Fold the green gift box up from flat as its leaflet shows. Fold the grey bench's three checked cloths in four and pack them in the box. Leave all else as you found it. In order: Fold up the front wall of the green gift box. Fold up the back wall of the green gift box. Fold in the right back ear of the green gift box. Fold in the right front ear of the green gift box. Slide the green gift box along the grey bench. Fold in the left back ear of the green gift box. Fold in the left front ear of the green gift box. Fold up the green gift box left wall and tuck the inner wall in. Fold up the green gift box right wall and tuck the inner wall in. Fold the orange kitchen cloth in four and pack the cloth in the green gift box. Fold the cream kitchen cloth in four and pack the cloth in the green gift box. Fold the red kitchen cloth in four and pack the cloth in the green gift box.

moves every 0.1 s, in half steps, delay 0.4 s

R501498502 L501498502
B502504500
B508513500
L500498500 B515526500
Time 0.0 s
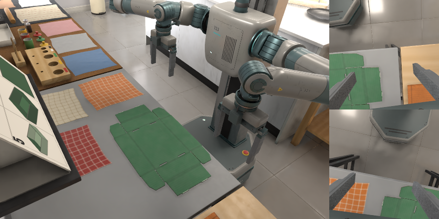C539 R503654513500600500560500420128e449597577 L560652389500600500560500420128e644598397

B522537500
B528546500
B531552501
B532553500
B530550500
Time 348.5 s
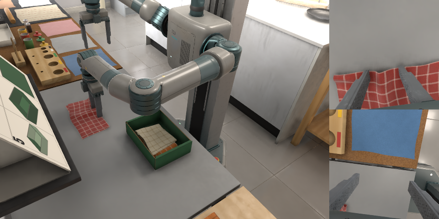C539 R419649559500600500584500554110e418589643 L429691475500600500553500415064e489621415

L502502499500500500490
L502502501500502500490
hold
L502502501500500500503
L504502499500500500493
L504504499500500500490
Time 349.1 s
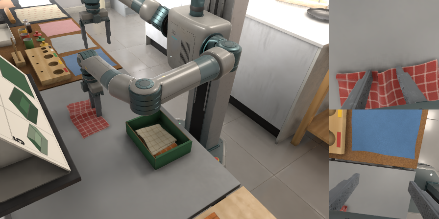C539 R419649559500600500584500554110e418589643 L429691475500600500553500415045e489621414

hold
L502502499
L502502499501500498492
hold
hold
hold
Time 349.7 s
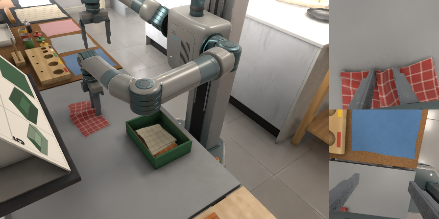C539 R419649559500600500584500554110e418589643 L429691475499600500553500415038e489621414

L502504501500500500491
hold
hold
L504502499
L504502499500500500492
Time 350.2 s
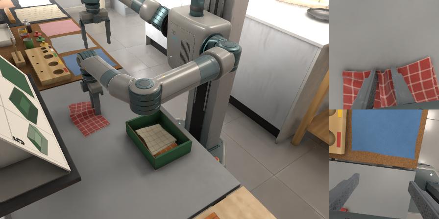C539 R419649559500600500584500554110e418589643 L429691475500600500553500415030e489621415

hold
L502504499
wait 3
L504498499
L504492499
L504490499
L504488499500498500526
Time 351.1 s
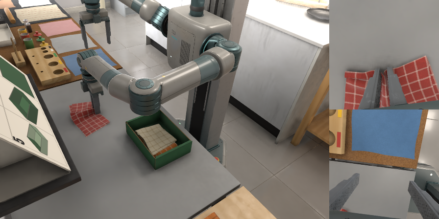C539 R419649559500600500584500554110e418589643 L429691475500600500553500415014e489621415

L504488499
L502488499500500500540
L501490498502500501528
L497492497
L484494489
L470494479
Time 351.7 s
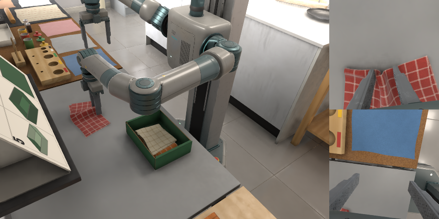C539 R419649559500600500584500554110e418589643 L430689474500600500553500415054e490620414

L456496471
L451498468
L453504468
L458508472
L470508479
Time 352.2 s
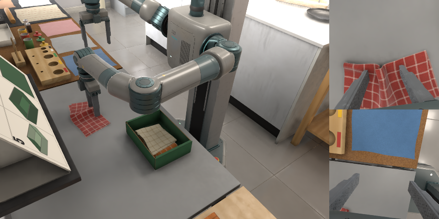C539 R419649559500600500584500554110e418589643 L426688472500600501553501415068e489620415

L484506489
L495502495
L501500498
hold
hold
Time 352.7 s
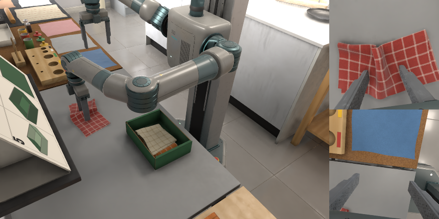C539 R419649559500600500584500554110e418589643 L417689467501600501553500415068e487621417

L502500501500500500488
L502500501500500500474
hold
L502500499
L502500499499500502486
hold
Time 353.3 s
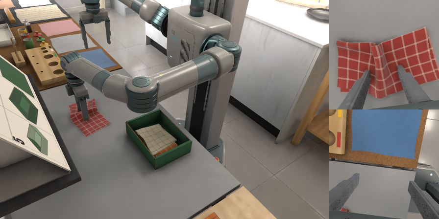C539 R419649559500600500584500554110e418589643 L416690466500600501553500415045e487621418

hold
hold
L502498501500500500490
L502498501500500500490
L502498501500500500496
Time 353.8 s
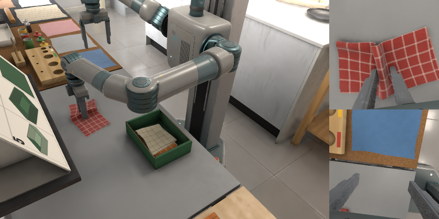C539 R419649559500600500584500554110e418589643 L416690466500600501553501415028e487622418

hold
L502498499500500500493
L502498499500500500493
L502498499500500500494
L502498501500500500494
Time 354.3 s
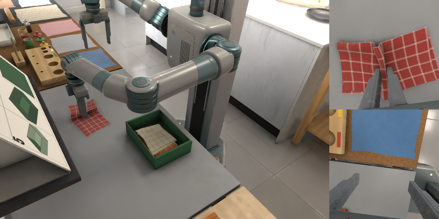C539 R419649559500600500584500554110e418589643 L416690466500600500553501415014e487622418

L502498501500500500495
hold
hold
hold
hold
L502486499
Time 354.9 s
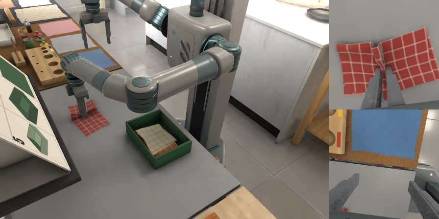C539 R419649559500600500584500554110e418589643 L416690466500600500553500415010e486622418

L502472499
L502456499e497472503
L504446501e499466502
L504438501e496462505
L504432499
L505430497
L509430498
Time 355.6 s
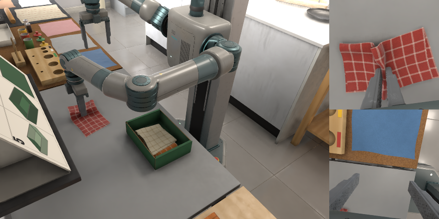C539 R419649559500600500584500554110e418589643 L416686466500600500553500415010e486620418

L511430497
L515430498
L518430495
L520432495
L522434494
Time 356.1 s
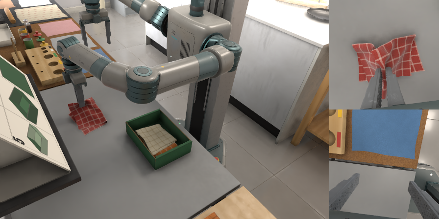C539 R419649559500600500584500554110e418589643 L417673466500600500553500415010e487611418

L522442496e511464497
L520450495
L516460496
L511476497
L506488500
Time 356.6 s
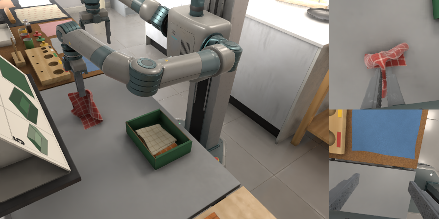C539 R419649559500600500584500554110e418589643 L420659465500600500553500415010e489604417

L504496499
hold
hold
hold
hold
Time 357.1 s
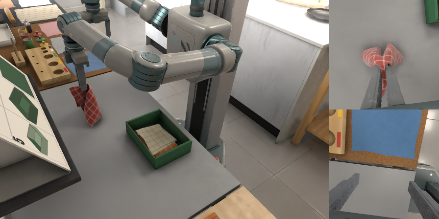C539 R419649559500600500584500554110e418589643 L422651465500600500553500415010e491599416

hold
hold
hold
hold
hold
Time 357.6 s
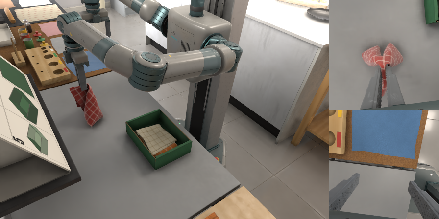C539 R419649559500600500584500554110e418589643 L422651465500600500553500415010e491599416

hold
hold
hold
hold
hold
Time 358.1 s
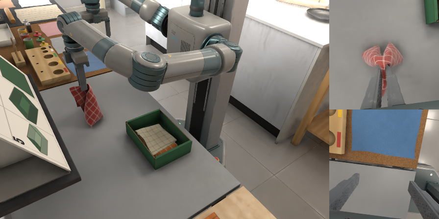C539 R419649559500600500584500554110e418589643 L422651465500600500553500415010e491599416

hold
L504486501
L504474501
L505460504
L507450504
L509444506e503456513
L510442509e508440515
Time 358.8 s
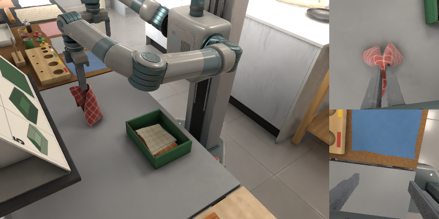C539 R419649559500600500584500554110e418589643 L422650465500600500553500415010e491599416

L513446514e508444515
L516448517
L520450524
L527452530
L533456538
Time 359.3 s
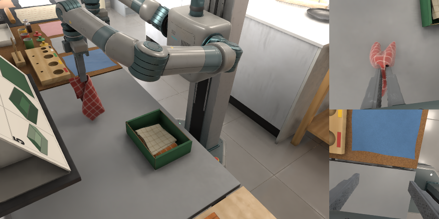C539 R419649559500600500584500554110e418589643 L423640466500600500553500415010e492591418

L536460541
L538468544
L538478544
L538486544
L538490544
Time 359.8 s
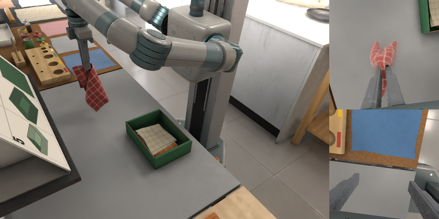C539 R419649559500600500584500554110e418589643 L428630472500600500553500415010e493583420

L540494544
L541494547
L541496547e499484512
L541494547
L540496544
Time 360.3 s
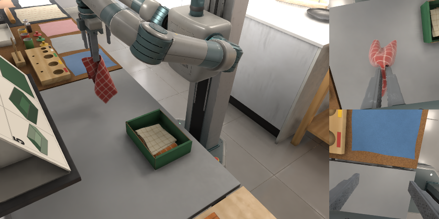C539 R419649559500600500584500554110e418589643 L435626481500600500553500415010e494579422

L538496542
L532498534
L526498528
L516498517
hold
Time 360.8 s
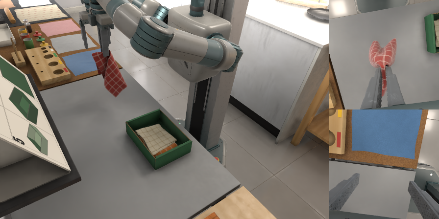C539 R419649559500600500584500554110e418589643 L444626491500600500553500415010e494576424

L506498502
hold
hold
hold
hold
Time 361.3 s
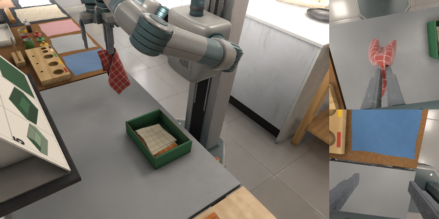C539 R419649559500600500584500554110e418589643 L447626496500600500553500415010e493574426

hold
hold
hold
hold
hold
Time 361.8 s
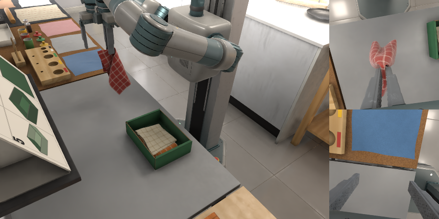C539 R419649559500600500584500554110e418589643 L447626496500600500553500415010e493574426

hold
hold
hold
hold
hold
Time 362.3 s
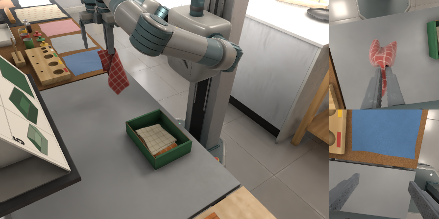C539 R419649559500600500584500554110e418589643 L447626496500600500553500415010e493574426

hold
hold
hold
hold
hold
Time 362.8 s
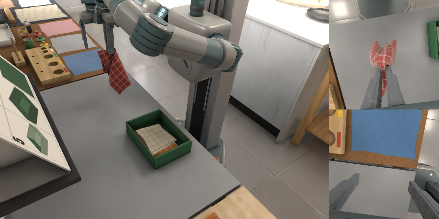C539 R419649559500600500584500554110e418589643 L447626496500600500553500415010e493574426

hold
hold
hold
hold
hold
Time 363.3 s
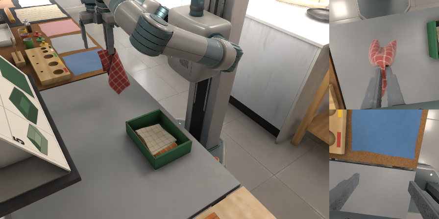C539 R419649559500600500584500554110e418589643 L447626496500600500553500415010e493574426

hold
hold
L498500491499504504500
L492500483498506508500
L485502473498510514500
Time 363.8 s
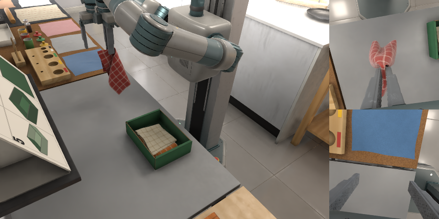C539 R419649559500600500584500554110e418589643 L447626496500600500553500415010e493574426

L478502465498514516500
L476502458497516520500
L473502455497518520500
L471502455496518522500
L471502455496520522500
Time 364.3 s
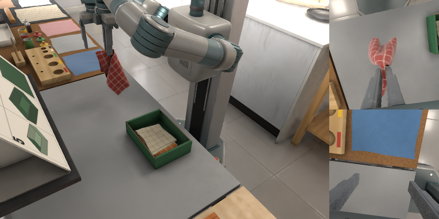C539 R419649559500600500584500554110e418589643 L445626493495600500550502413010e494575424

L471502453496520524500
L471502455496518524500
L473502453496518522500
L473500455496518522500
L471500455496518522500
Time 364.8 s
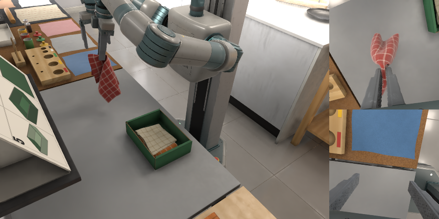C539 R419649559500600500584500554110e418589643 L439627484480598499537506407010e499578417

L471500455496518522500
L473502455496520522500
L473500455496520524500e535528462
L473502455496518524500
L473500455496518522500
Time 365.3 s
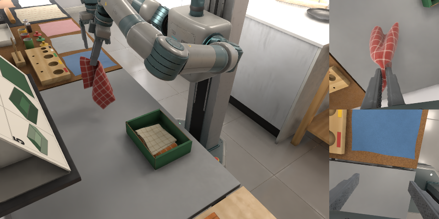C539 R419649559500600500584500554110e418589643 L432628474465594500523508403010e505583409

L473500455496518522500
L471500455496518522500
L471500455496518524500
L473500455496518524500
L474500458496520522500
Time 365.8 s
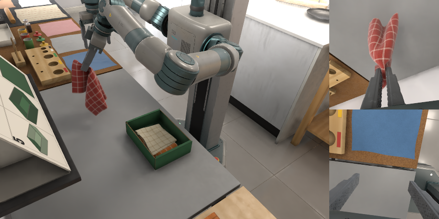C539 R419649559500600500584500554110e418589643 L426628465450587503507508401010e512590401

L474498458496520522500
L474498460497518520500
L477500463497516520500
L482498468498512516500
L488498476498510514500
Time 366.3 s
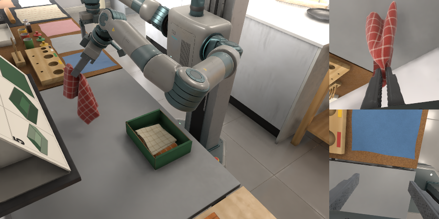C539 R419649559500600500584500554110e418589643 L419629455438578508492504400010e519598394

L494496486
hold
hold
hold
hold
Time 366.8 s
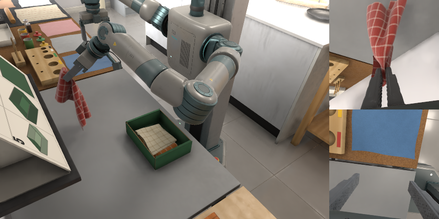C539 R419649559500600500584500554110e418589643 L414629448430570514481501402009e525606389

L502510501499502498500
L501520504499506496500
L499534510498508491500
L498540516499510489500
L496542524497512487500e474504512
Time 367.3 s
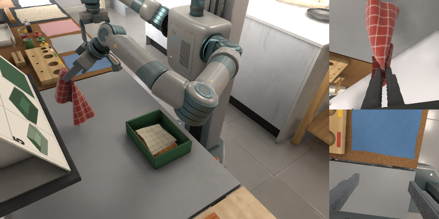C539 R419649559500600500584500554110e418589643 L414629448429569514481500402009e526607389

L496540530495516486500
L492534535494516484500
L492530545494518484500
L490526551494518484500
L491526556494518484500
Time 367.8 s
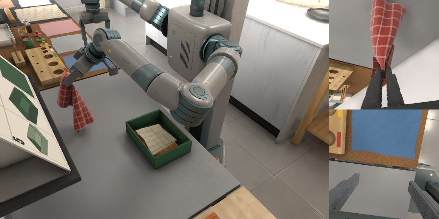C539 R419649559500600500584500554110e418589643 L413636451436574518474501403009e523609390

L492524554492518483500
L495524550492518483500
L496524546490518483500
L498524545490518483500
L499524543489518480500
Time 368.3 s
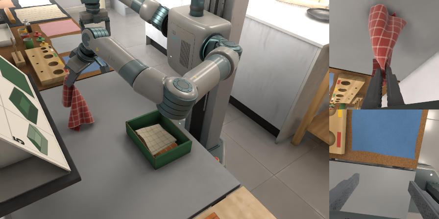C539 R419649559500600500584500554110e418589643 L411643461448582522462500408009e513608396

L501524544489518480500
L501524542488518482500
L503522540488518482500
L502522538488518482500
L503520536488518482500
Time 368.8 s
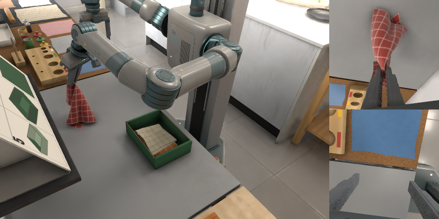C539 R419649559500600500584500554110e418589643 L409649471463590522449500414009e502606404

L501520535488520484500
L501518534487520486500
L502516530487518486500
L503514528489516489500e466490547
L502510521491514489500
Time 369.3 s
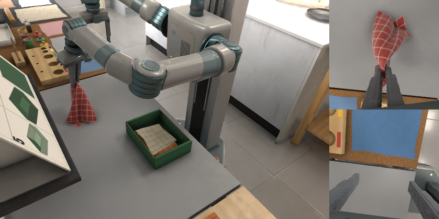C539 R419649559500600500584500554110e418589643 L409654479478596518438500422009e491604415

L502508515492512492500
L502504509
hold
hold
hold
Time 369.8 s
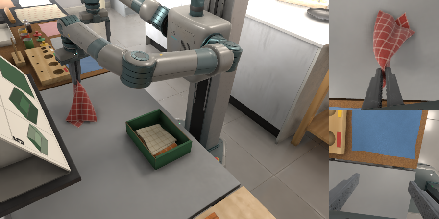C539 R419649559500600500584500554110e418589643 L409658485489599512429500430003e483602425

hold
L505506504498502501500
L506514508494504500500
L510524515489508501500
L514528518487508503500
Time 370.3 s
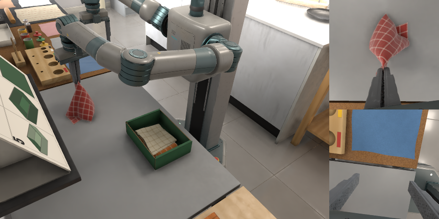C539 R419649559500600500584500554110e418589643 L409658486491599510427501432002e481602427

L519532522484508504500
L522534525484508506500
L526534526481508507500
L528532526483508508500
L528530526483506510500
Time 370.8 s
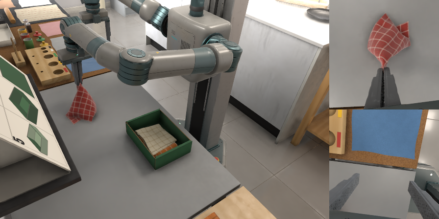C539 R419649559500600500584500554110e418589643 L410662489490599505424496435002e480603429

L528528526485506510500
L530530527484506512500
L530528527486504513500e491492518
L532528525486504513500e491494518
L531528525486504515500
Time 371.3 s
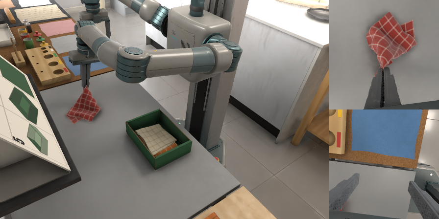C539 R419649559500600500584500554110e418589643 L415670494485599492422483440002e478603432

L532530527488504515500
L530528527488502515500
L531528525489502516500
L531528525489502516500
L531528525489502518500
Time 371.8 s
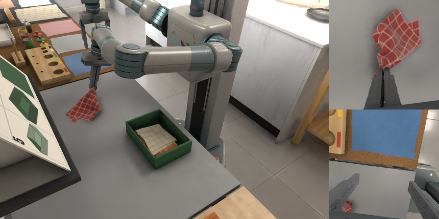C539 R419649559500600500584500554110e418589643 L421676500475595482422469446002e476602436

L531528525489500518500
L529526524489500516500
L527522522490500514500
L524516519493500511500
L521510516494500507500
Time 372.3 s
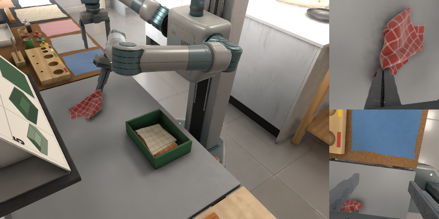C539 R419649559500600500584500554110e418589643 L427683505463589475426455450002e473603441

L514506510497500503500
L509502505
hold
hold
hold
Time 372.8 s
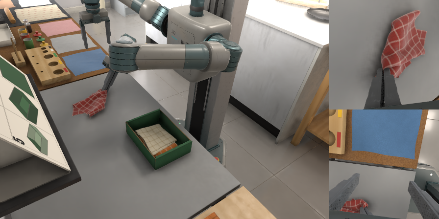C539 R419649559500600500584500554110e418589643 L432687510455584470430446453002e470605449

L502498501500500500508
hold
hold
hold
L502496499500500500511
L504494499
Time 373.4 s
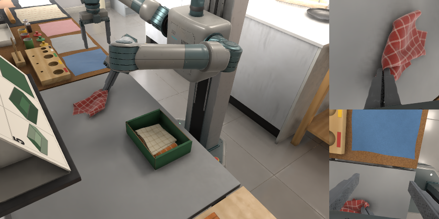C539 R419649559500600500584500554110e418589643 L432688510455584470430446453007e469605450

L506490502
L514480508
L523468515
L528456518
L529446516500500500506
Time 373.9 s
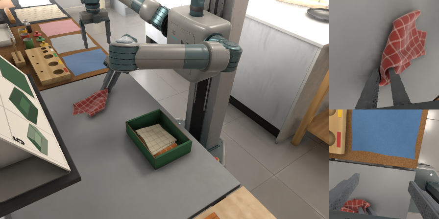C539 R419649559500600500584500554110e418589643 L432687510455584469430446453021e469605450

L518436509506500493500
L508430502511500484509
L489422489517500476500
L477416479521500470505
L467416470521500468500
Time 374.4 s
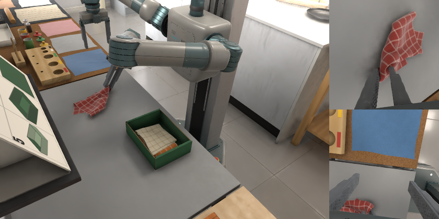C539 R419649559500600500584500554110e418589643 L436681513455584470430446453028e469601452

L463420467521500470503
L461428462519500474500
L458432457517502476503
L454438450517502478500
L450442447515502477503e507494489
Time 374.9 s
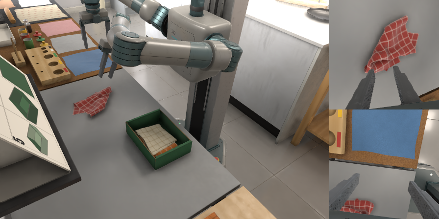C539 R419649559500600500584500554110e418589643 L434665511470593479423464448042e475594443

L449450445514500481500
L451456445511502482500
L459468452510502486500
L467476460508500488500
L482486476
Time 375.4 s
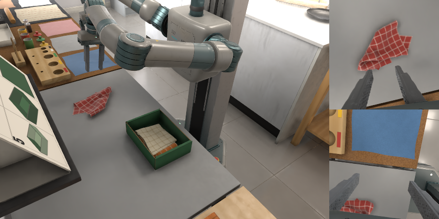C539 R419649559500600500584500554110e418589643 L424651501489599493417487445051e478593436

L491492487
hold
hold
hold
L507508489
